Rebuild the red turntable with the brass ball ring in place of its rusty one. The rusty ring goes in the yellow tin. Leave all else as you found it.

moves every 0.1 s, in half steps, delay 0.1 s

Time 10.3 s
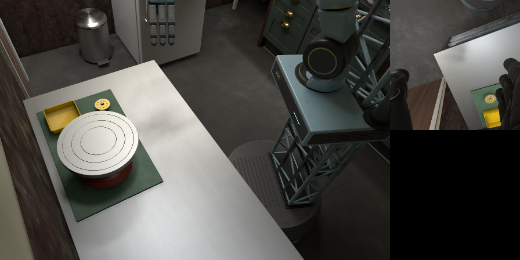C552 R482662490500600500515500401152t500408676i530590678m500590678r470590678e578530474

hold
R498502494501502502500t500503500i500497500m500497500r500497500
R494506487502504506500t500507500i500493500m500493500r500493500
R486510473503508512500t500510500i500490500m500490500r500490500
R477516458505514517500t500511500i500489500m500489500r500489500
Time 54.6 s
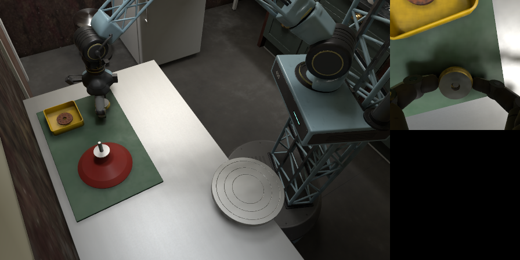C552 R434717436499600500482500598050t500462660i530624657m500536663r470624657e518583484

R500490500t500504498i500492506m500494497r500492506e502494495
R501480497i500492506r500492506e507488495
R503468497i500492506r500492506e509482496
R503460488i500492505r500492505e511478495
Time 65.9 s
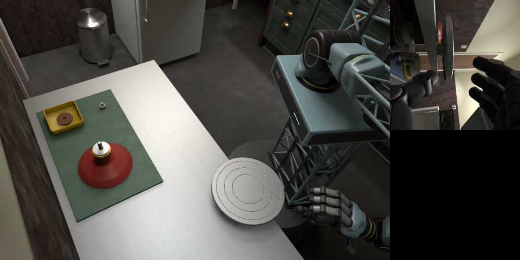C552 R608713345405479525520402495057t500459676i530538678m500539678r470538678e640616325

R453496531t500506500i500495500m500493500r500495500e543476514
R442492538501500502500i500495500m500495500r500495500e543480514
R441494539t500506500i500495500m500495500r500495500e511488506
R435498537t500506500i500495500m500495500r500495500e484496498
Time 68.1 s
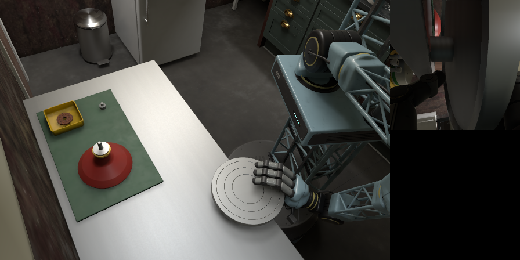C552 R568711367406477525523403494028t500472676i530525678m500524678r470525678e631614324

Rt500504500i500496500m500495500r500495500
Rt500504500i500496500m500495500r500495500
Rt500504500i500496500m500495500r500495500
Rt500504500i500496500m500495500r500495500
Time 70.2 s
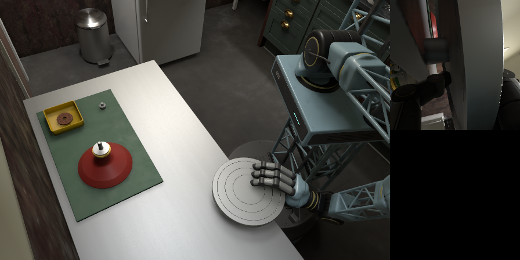C552 R568710367406476525526404505002t500483675i530505676m500509677r470513679e633613324

R500454500487496506500i500499499r500481491
R498438501
R496426502
R488426503
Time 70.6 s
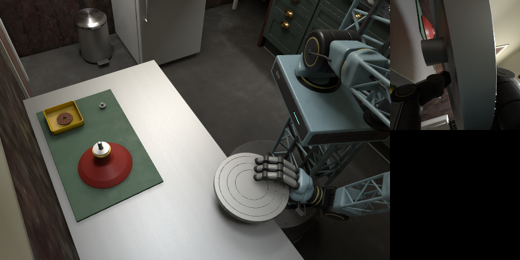C552 R568700367406476524527404511002t500483675i530505675m500509677r470513679e634605327

R474432505
R452442510497502503500i500499500
R433450512e467458519
R419454514497502503500
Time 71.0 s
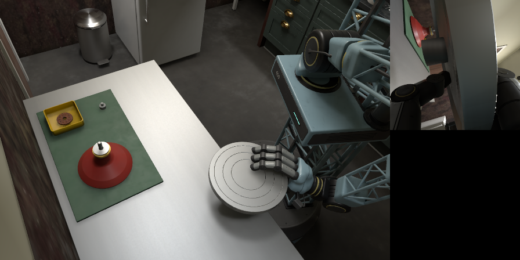C552 R560687368406476525528404510002t500483675i530505675m500509677r470513679e630590332

R413456516
R409458518496502502500
R409460516496502502500i500500501r500480491
R411462515
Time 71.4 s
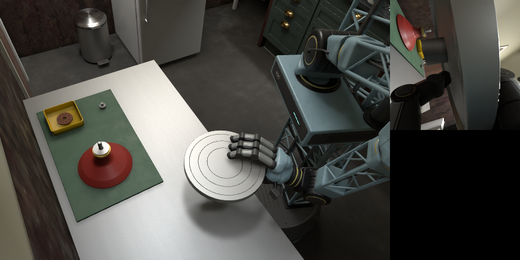C552 R542678371407476526528404510002t500483675i530506676m500509678r470513679e619582336

R409466516497502503500
R406476515i500494497
R402484516496502502500
R402492516
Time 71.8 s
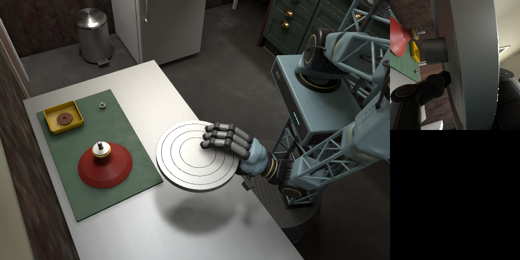C552 R523673374407475528528405510002t500483675i530505676m500509678r470513679e607577340

R402496516
R402498516496500502500e445518504
R401498517496502502500
R401498517496502502500
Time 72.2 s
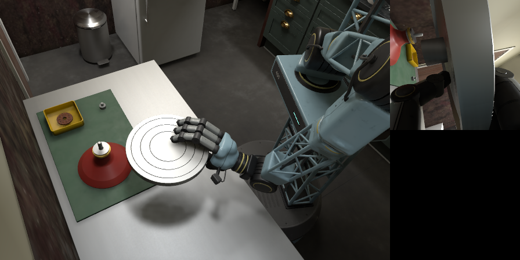C552 R502673378408475529529405509002t500483675i530504676m500508677r470513679e594578342

R401498517
R402498516496500502500
R402496516496502502500i500497498m500490496r500480490
R400496515
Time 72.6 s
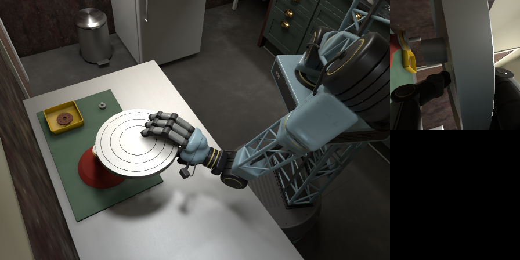C552 R481673382408475531529405509002t500483675i530504676m500508677r470513679e582581344

R402496514
R411498515498500501500
R420498513e460520509
R442496508496500502500
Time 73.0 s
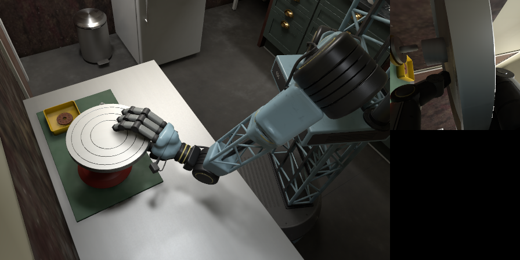C552 R462673385409475532529405508002t500483675i530504675m500508678r470513679e570584347

R465494504
R486496502
hold
R499496498
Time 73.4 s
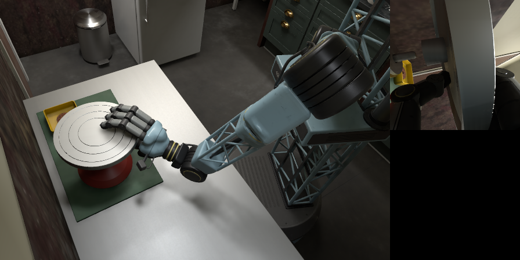C552 R455673386409476532528405508002t500482675i530504675m500508678r470513679e566586348

Ri500498499r500479490
R499494503495500504500
R501496502
R500498500
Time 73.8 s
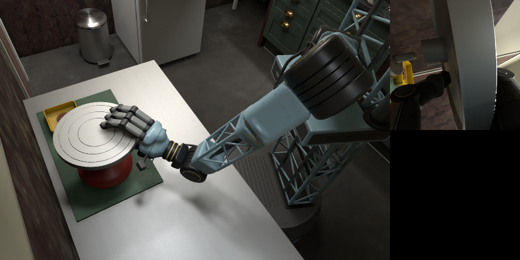C552 R455673386409475532529405509002t500483675i530505675m500508678r470513679e566586348

R499502503498500501500
R497506503
R499508503498502501500
R501510502
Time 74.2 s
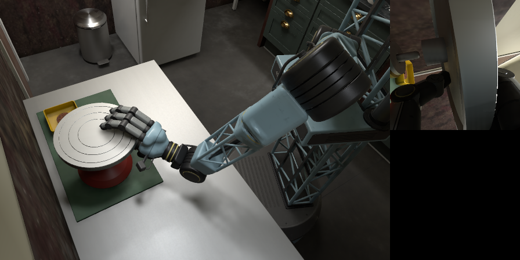C552 R454675386409476532529405508002t500482675i530505675m500508678r470513679e566587348

R501510502498500501500
R499512503
R501512502
R500514500496500500500i500498500r500478489
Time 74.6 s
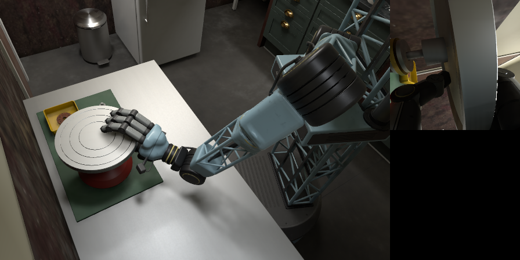C552 R455678386409476533528404508002t500483675i530505675m500508678r470512679e565590347

R500516500497500497500
R501514502498500496500
R501510502505502496500
R500506500508502494500
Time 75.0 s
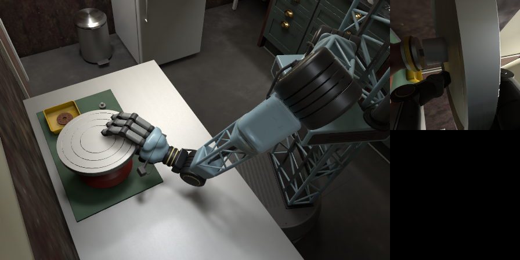C552 R455682386408479532525403507002t500483675i530505676m500508678r470512678e564592347

R501504502510504493500
R501502502508504494500
R499500503
Ri500495497r500482490
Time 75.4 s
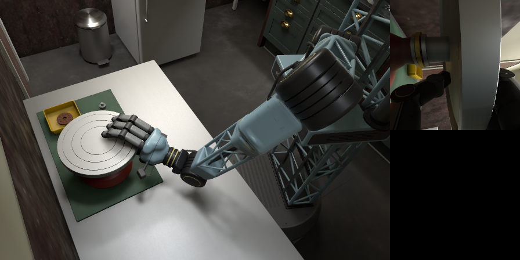C552 R455684386408481533520402499002t500483675i530507677m500508678r470510677e564592346

R499498503498500501500
hold
R501502502502500499500t500511496i500497499m500495498r500491496
Rt500500501i500500501m500500501r500500501
R503502501t500499500m500501500r500501500
R504502498i500500499
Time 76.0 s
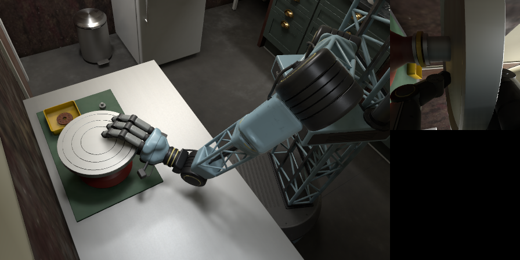C552 R455684386407481532519402497003t500482675i530508677m500509678r470510678e564592346

R512504497t500499499i500500499m500500499r500500499
R525504491i500501499m500501499r500501499
R541504484t500495499i500505499m500505499r500505499
R554504479t500491501i500512500m500512499r500512500
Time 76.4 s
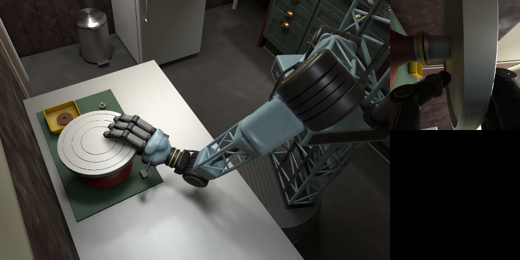C552 R457684385407481533520402498007t500481675i530510677m500511678r470513678e565592345

R566502476t500488501i500515500m500514499r500515500
R572500475t500487501i500518501m500517500r500515500
R578500473t500492501i500511501m500510501r500508500e551490482
R578500473t500496500m500505501r500503500e551492482
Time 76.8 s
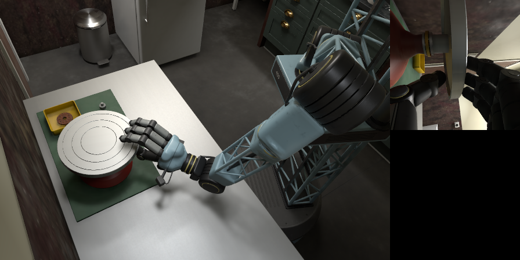C552 R470685381407481532519402498031t500471676i530524677m500525677r470527678e573590343

R577500471t500499500e550490485
R575498472t500501500
R575498472
R574498474
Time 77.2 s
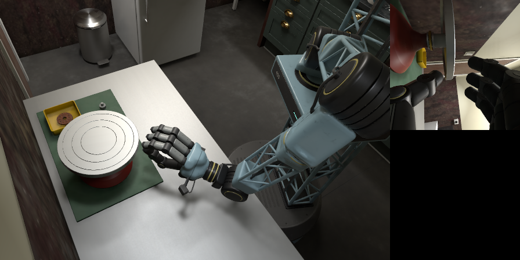C552 R486685375407481532519402498040t500467676i530530678m500530678r470530678e583587340

R561496480t500501500
R542496486
R523498492
R509500496
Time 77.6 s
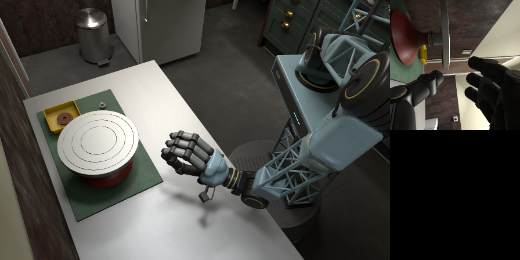C552 R499684370407481532519402498038t500468676i530530678m500530678r470530678e591585339

hold
hold
hold
hold
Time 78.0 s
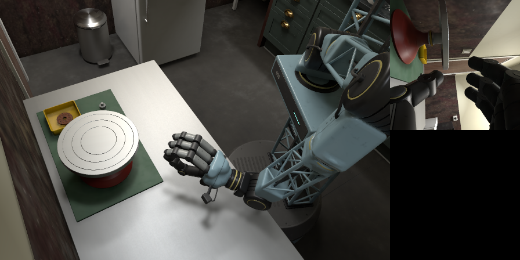C552 R501684370407481533520402498038t500468676i530530678m500530678r470530678e592585338

hold
hold
hold
hold
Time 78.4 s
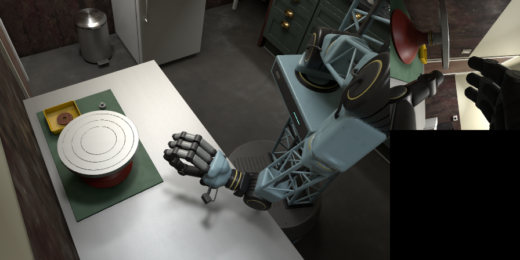C552 R500684370407481533520402498038t500468676i530530678m500530678r470530678e592585338

hold
hold
hold
hold
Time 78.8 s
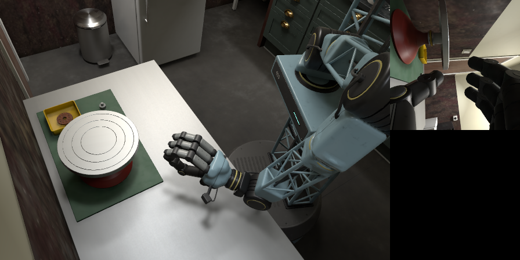C552 R500684370407481533520402498038t500468676i530530678m500530678r470530678e592585338

done
